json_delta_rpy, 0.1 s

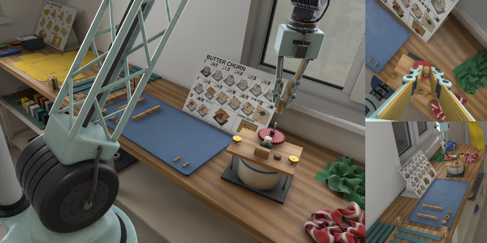R 755 -102 277, 0 0 -100, 57 -82 0, 20. Base. Camera -148 -395 716, 67 53 -53, 65 -76 7

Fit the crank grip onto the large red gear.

{"arm": {"position": {"x": -0.4, "y": -0.3, "z": -3.9}, "grip": 0.00}}
